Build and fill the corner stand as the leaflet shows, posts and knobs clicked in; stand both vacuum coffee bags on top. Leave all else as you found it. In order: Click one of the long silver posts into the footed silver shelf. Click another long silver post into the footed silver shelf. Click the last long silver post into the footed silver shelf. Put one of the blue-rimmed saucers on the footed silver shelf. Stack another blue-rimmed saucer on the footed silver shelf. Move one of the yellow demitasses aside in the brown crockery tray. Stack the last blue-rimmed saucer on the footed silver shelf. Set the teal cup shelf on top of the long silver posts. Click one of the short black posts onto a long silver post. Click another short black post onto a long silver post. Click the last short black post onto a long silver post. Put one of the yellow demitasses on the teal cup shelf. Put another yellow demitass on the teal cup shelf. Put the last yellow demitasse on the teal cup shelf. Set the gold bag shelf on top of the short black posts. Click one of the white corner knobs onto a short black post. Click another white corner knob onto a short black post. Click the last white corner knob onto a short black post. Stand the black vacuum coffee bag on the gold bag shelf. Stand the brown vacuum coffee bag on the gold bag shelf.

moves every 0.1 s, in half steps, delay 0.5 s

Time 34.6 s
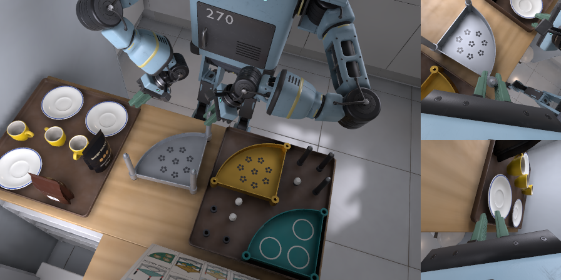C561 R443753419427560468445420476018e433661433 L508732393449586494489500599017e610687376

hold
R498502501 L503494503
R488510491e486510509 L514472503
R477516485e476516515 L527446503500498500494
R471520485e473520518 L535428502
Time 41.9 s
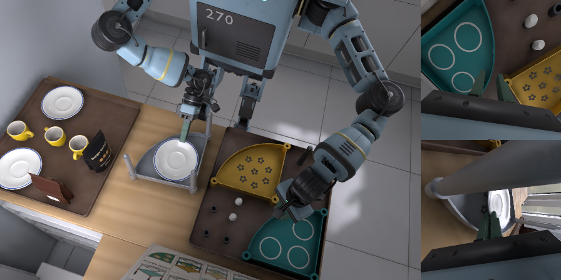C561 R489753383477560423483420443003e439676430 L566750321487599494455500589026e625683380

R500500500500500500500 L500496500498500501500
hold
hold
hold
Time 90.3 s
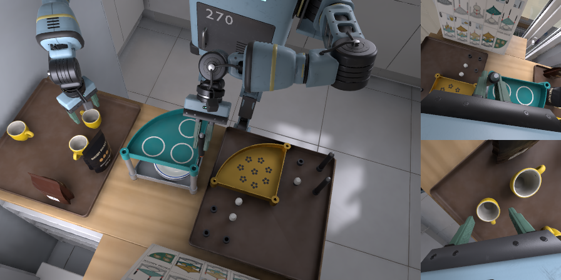C561 R408742403500600500439500421076e401659474 L500694349483576438404501527017e585642377

L398500512500540500500e437524519
L402504510500538500500e434528522
L416502509500532500500
L435500509501524502500
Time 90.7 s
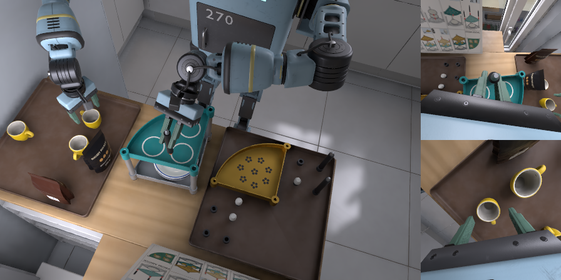C561 R408742403500600500439500421076e400659474 L477694351466577445416501554017e573645379

L465502504501514502500
hold
hold
hold
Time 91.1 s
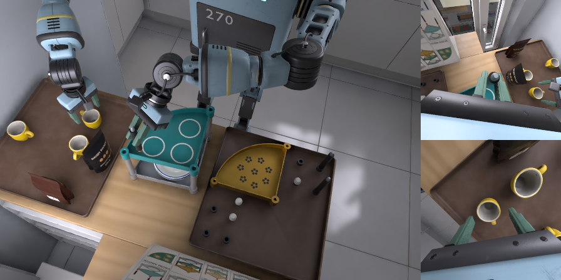C561 R408743403500600500439500421076e401659474 L456695353452577458434501576017e559650383

L500500500
hold
hold
hold
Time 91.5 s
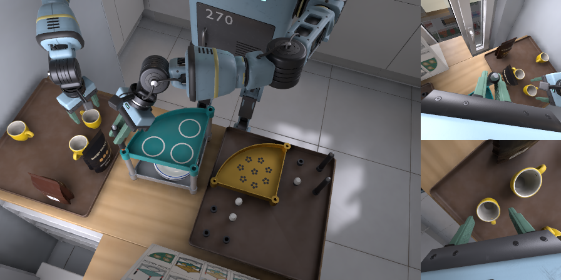C561 R408742403500600500439500421076e400659474 L446695354447576464444500583017e552654386

L498508501
L496516499499500498500
L496522499
L498522501
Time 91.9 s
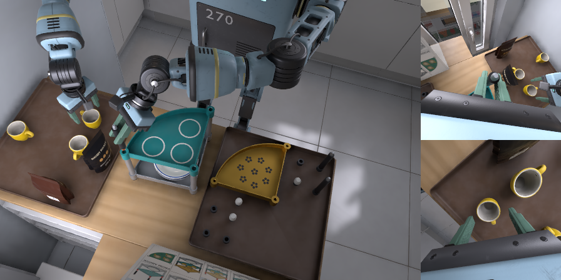C561 R408742403500600500439500421076e400659474 L447695354447576464444500583017e552654386

L500522500
L500522500
L500524500
L500524500
L500528500
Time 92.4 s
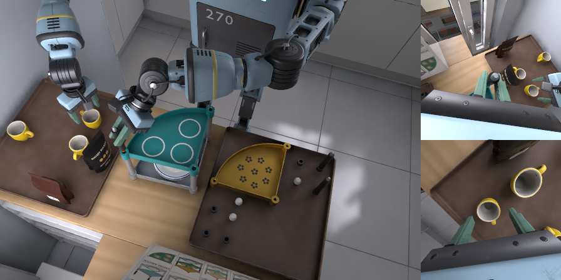C561 R408742403500600500439500421076e401659474 L446697354447577463444501583017e551655386

L500536500
L499536498
hold
hold
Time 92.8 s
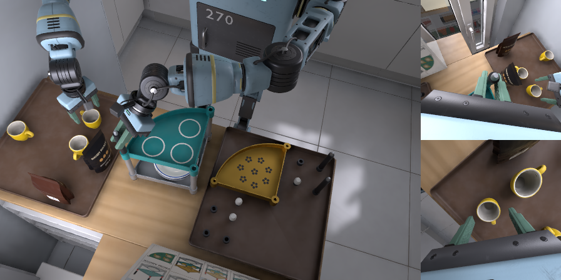C561 R408742403500600500439500421076e401659474 L446702354447576463444501583017e551658386

hold
L499518498e491498505
L499506498502498495515
L498504501
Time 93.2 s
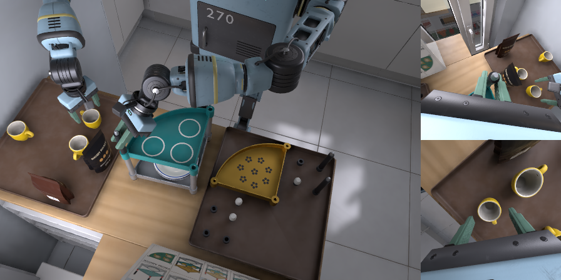C561 R408743403500600500439500421076e401659474 L446702354445575463444500583017e552658386

L498498501501500497500
hold
L505492502
L517478511
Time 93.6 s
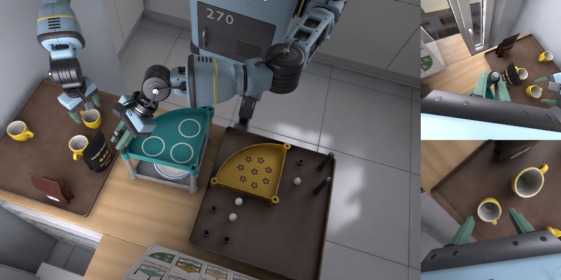C561 R408743403500600500439500421076e401659474 L446703354446575463444500583017e552658385

L532454518500498500504
L554446519502492499500
L572452516504484499500
L586472503504474501500e567460480
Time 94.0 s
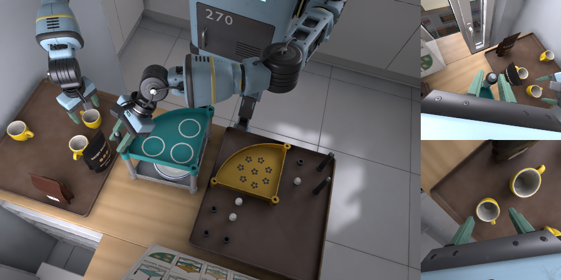C561 R408742403500600500439500421076e400659474 L446703354447576463444500583032e551657386

L594492489506466500500e568468482
L596504484508462499500e564480483
L598504483506462500500e563484486
L599502485506462500500e562486488
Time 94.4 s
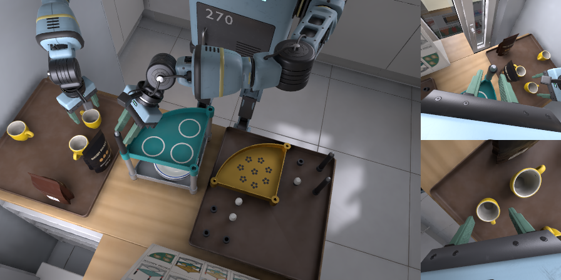C561 R408742403500600500439500421076e401659474 L453694357448577462442500581036e558651383

L599502485506460500500e559488491
L597504486506460500500e557490494
L597504486506462500500e558490496
L598504488508462499500e557492498
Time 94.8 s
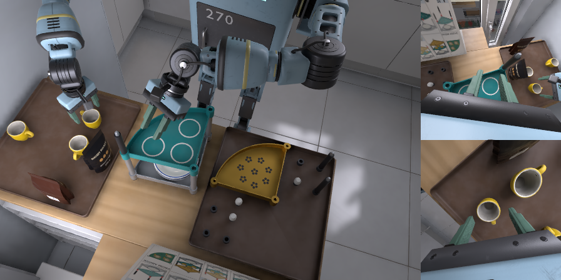C561 R408742403500600500439500421076e401659474 L472691357457578454425497566036e572645379

L598504488508462499500e558496500
L598504490506462500500e558496502
L598512494506462500500
L602520499506460500500
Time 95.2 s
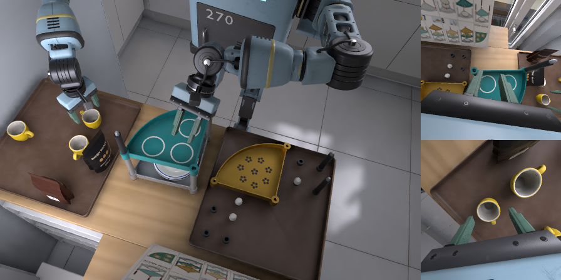C561 R408742403500600500439500421076e400659474 L493691353471580447409495542036e586642377

L603526503506462500500
L604536511506462500500e562512507
L604544517506462500500e561516510
L603548520506462500500e561522510
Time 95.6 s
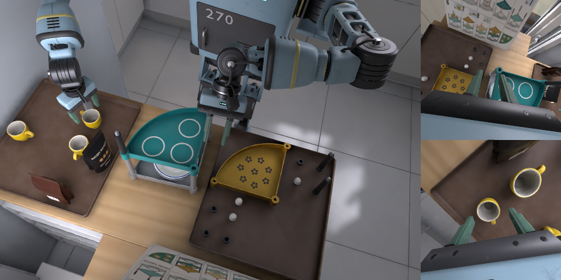C561 R408742403500600500439500421076e401658474 L514691351486583445401493515036e599640377

L603552520508464499500e564528513
L602556523508464499500e565530515
L600550523506464500500
L602552523506464498500
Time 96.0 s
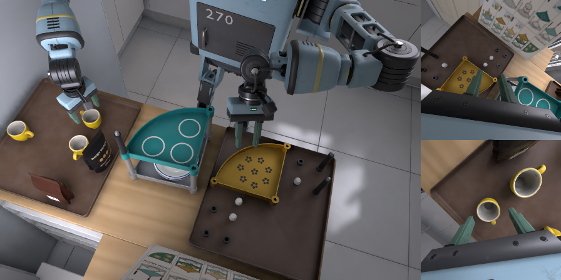C561 R408742403500600500439500421076e401659474 L536697352501585447401492486036e612643378

L602550523506464500500
L600552523506464500500
L601552525506462500500
L599550526506464500500e563528545
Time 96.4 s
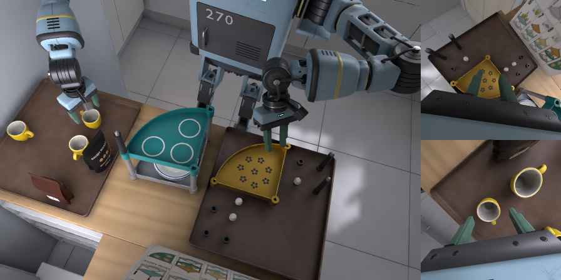C561 R408742403500600500439500421076e401659474 L558707356514588454409494459036e627648381

L596550525506464500500e563524550
L583542519504470499500
L565532515504476499500
L535518509
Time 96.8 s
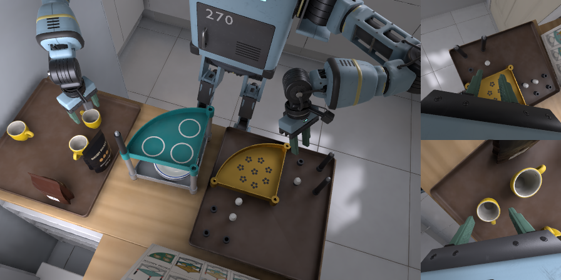C561 R408742403500600500439500421076e400659474 L580719361526589463423496436036e642656387

L510506503500496500500
L498500501
hold
hold
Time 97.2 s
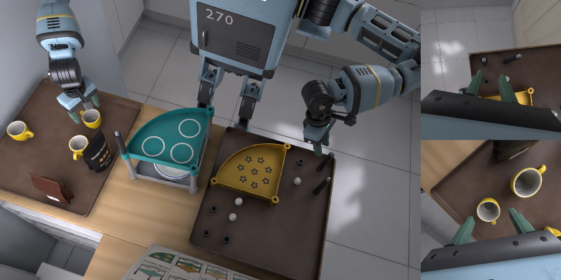C561 R408742403500600500439500421076e401659474 L600729366534591475442499419036e655662397

hold
hold
L507518495
L514534491
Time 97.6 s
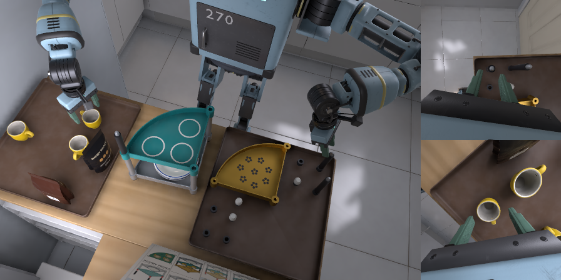C561 R408742403500600500439500421076e401659474 L605731367535591477447500415036e657664400

L517542489
L519542489
L517540489
L514534491
L509520495
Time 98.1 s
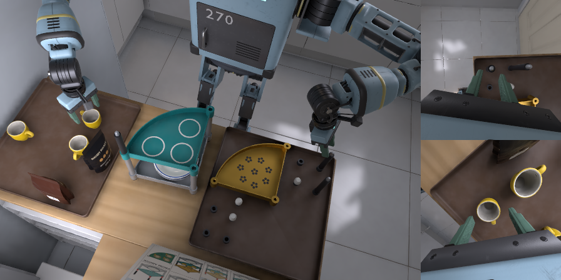C561 R408742403500600500439500421076e401659474 L605732367535591477447500415036e658664400

hold
L500500500
L498500501502502499464
hold
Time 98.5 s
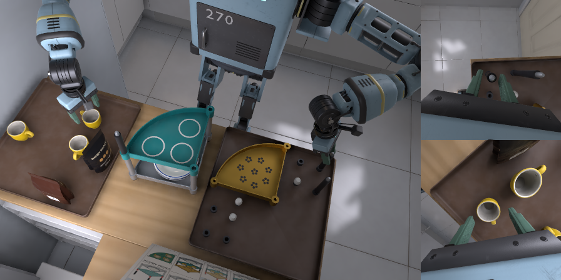C561 R408742403500600500439500421076e401659474 L609741364535591477447500415036e658667401

L500500500500500500500
hold
hold
hold
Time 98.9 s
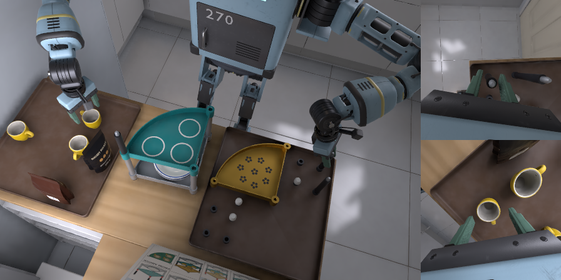C561 R408742403500600500439500421076e401659474 L610744363535591477447500415036e658668401

hold
hold
hold
hold
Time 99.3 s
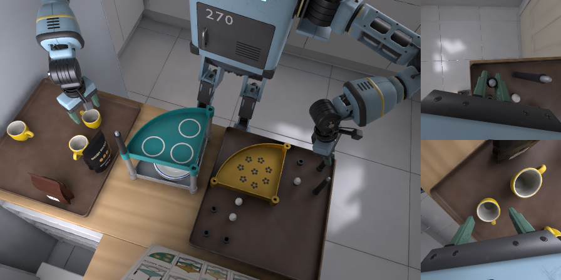C561 R408742403500600500439500421076e401659474 L610744364535591478446500416017e658668401

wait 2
L496478501
L490456502499502498500
L466446500499512498500e486478486
L437448495500522500500
L416446492500530500500
L406446492500534500500
L402446493500534500500
L402444493500534500500e434460454
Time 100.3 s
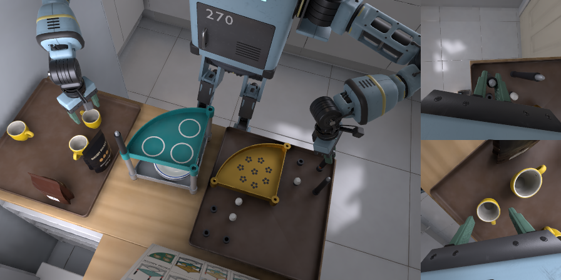C561 R408742403500600500439500421076e401659474 L609739364536591477446500416017e659667401

L402444493500536500500e433458461
L402444493500536500500e432462465
L402446493500534500500e431464470
L404448494500534500500e431466474
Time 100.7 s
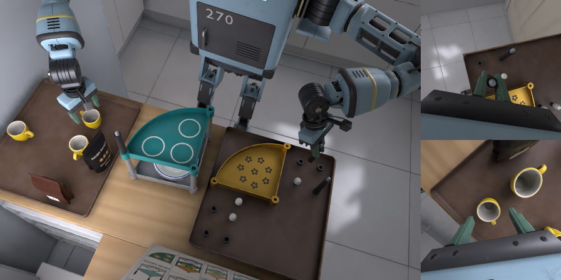C561 R408743403500600500439500421076e401659474 L593728363530590470430500429017e650661393

L402444493500534500500e433464480
L402446493500534500500e433466484
L400446494500536500500e431472487
L401450491500536500500e433474490
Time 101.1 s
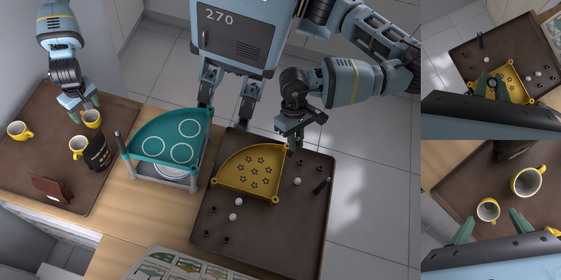C561 R408742403500600500439500421076e401658474 L571716361522590463414500450017e635653384

L398456482500536500500e431478491
L395464474501536502500e430484494
L396476465501536502500
L395484457498536501500
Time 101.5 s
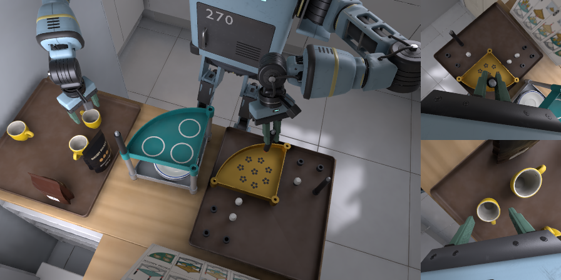C561 R408742403500600500439500421076e401659474 L550704360512590459404501473017e620645379

L399494451498534501500
L403498450500534500500
L418500455500530500500
L436500466498522501500
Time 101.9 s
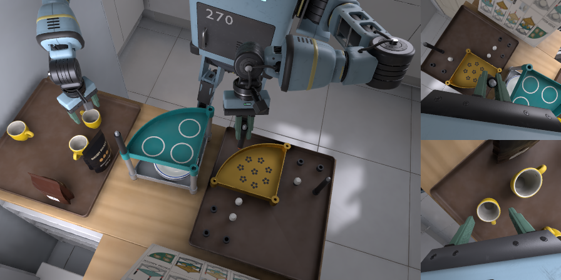C561 R408743403500600500439500421076e401659474 L528695357501591458400501500017e605641377

L465500481498512501500
L491502493
Le503494501
hold
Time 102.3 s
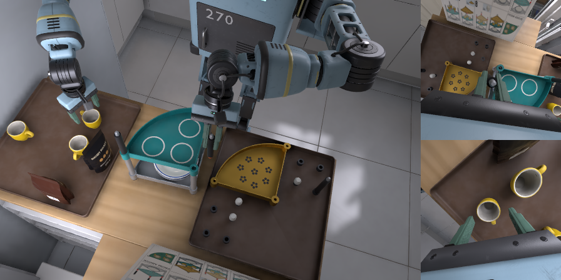C561 R408742403500600500439500421076e401659474 L506692347490591459403501526017e589643377

hold
hold
hold
hold
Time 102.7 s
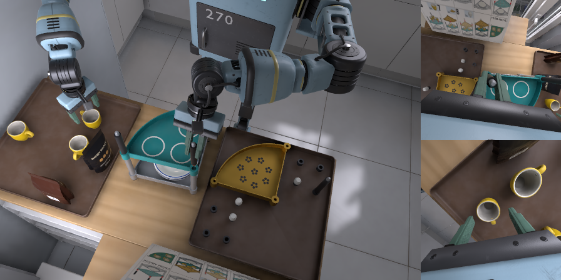C561 R408742403500600500439500421076e401659474 L497692343486591460407501536017e582645377

L500500500
hold
L499502498
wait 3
L497506499501500502500
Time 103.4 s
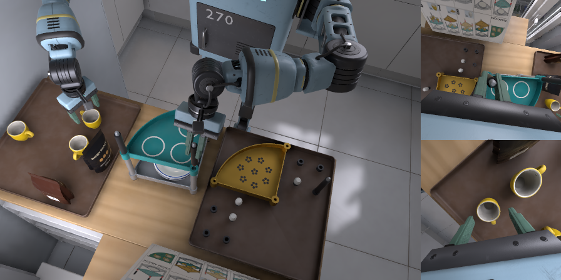C561 R408742403500600500439500421076e400659474 L498692343486590460406501535017e582644377

L497514497
L499520496
L499520498
L500520500
L500522500
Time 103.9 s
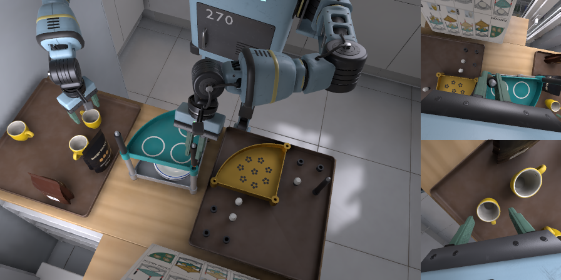C561 R408742403500600500439500421076e400659474 L498693342485590460407501535017e582644377

L500524500
L500522500
L500522500
L498530501
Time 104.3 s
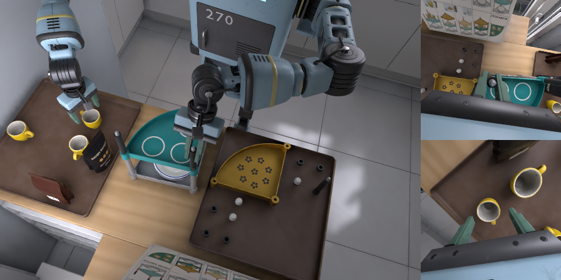C561 R408742403500600500439500421076e400659474 L497697342485590460407500535017e582646376

hold
hold
L499532503503502497500
hold
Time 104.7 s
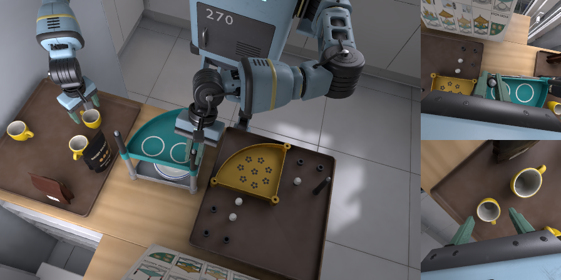C561 R408742403500600500439500421076e401659474 L498700342484590460406499535017e582648376

L499528503
L499516503
L499504503503500497515
L499502503
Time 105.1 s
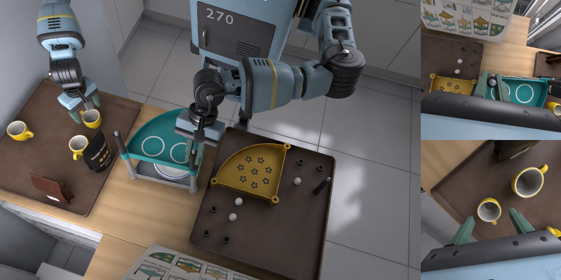C561 R408743403500600500439500421076e401659474 L497700342484590459406499535017e582649376

hold
hold
hold
hold
L503496501
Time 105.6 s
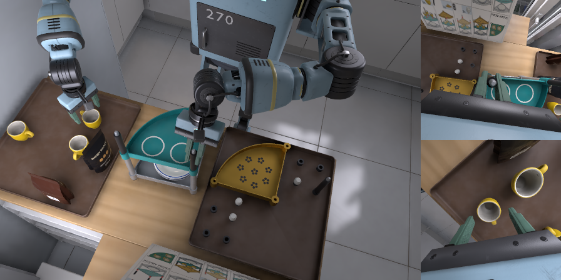C561 R408743403500600500439500421076e400659474 L497700342484590459406499535017e582649376

L506472511e504478505
L508446523500500500504e510464509
L519434540500498500500e521460510
L532444552502496499500e531464508
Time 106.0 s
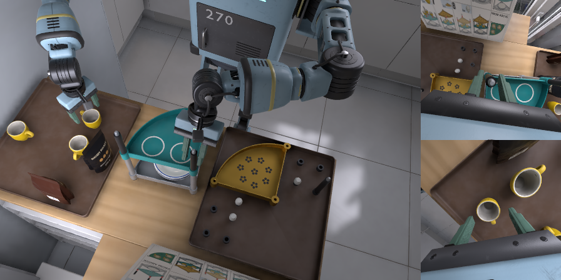C561 R408742403500600500439500421076e400659474 L497700342484590460406499535032e582649376

L552468562504490499500e546472504
L572486563502484499500e561480503
L592500543503480501500e575490502
L605502519504478501500e589496504
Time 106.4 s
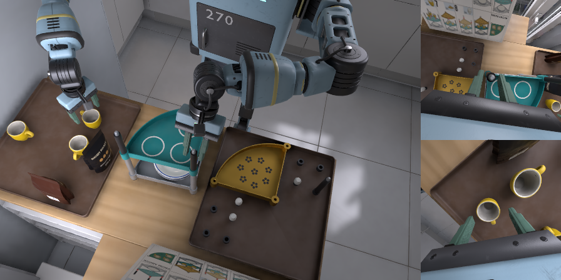C561 R408742403500600500439500421076e401659474 L498694344484590460406500535034e583645377

L610504505506478500500
L613502500504478499500
L612500498502478499500
L612502498504478499500
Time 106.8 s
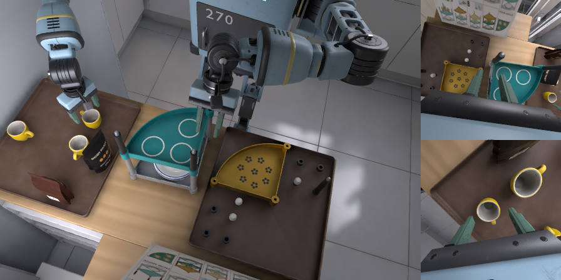C561 R408742403500600500439500421076e401659474 L509686357487591460404499529036e593638378

L610502498504478499500e591512529
L610504498504478499500e590514536
L607512497504478501500e586526537
L606522493504478501500e583532540
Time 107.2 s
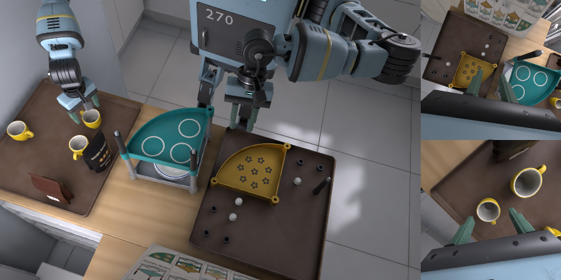C561 R408742403500600500439500421076e401659474 L532686359493592460401498513036e612639379

L600546487504478499500
L587558483502480499500
L573576480502482499500
L562584477502484499500
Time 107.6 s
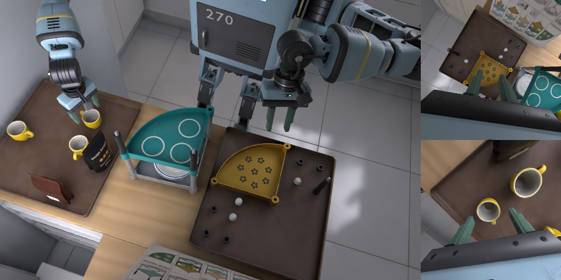C561 R408742403500600500439500421076e401659474 L555686359500592462400499497036e632642385

L557590475502486499500
L555590476502486499500
L555592476502486499500
L551588475500486500500e516522515
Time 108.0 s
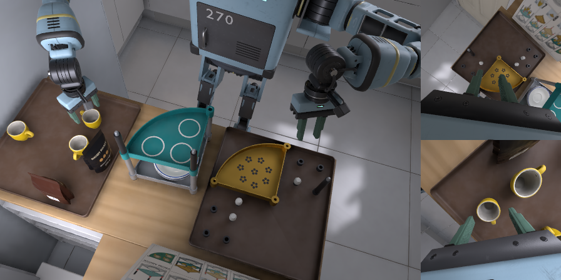C561 R408742403500600500439500421076e401659474 L577694356505593464402498481036e648650394

L544574480500488500500
L533556486500492500500
L519532493502496499500
L508510497500498500500
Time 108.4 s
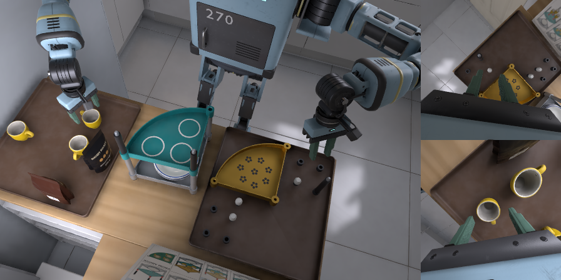C561 R408742403500600500439500421076e401659474 L590713351510594466405499470036e656660399

hold
L498500501
hold
hold
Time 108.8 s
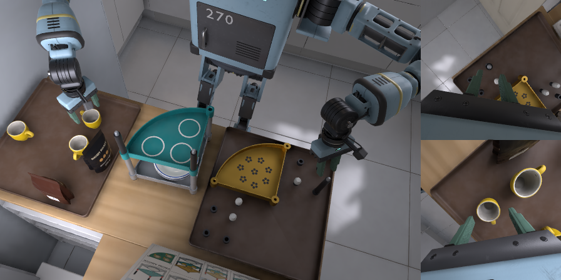C561 R408742403500600500439500421076e401659474 L599729347512594468407499462036e658664401

hold
hold
hold
L500498500
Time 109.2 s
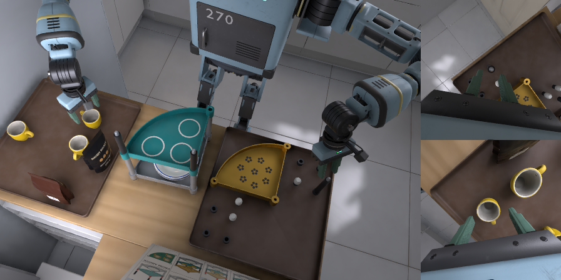C561 R408742403500600500439500421076e401659474 L600730346513594468408499461036e659664402

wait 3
L502518495
L507536489
L507546485502500499500
L507544485
L507542485
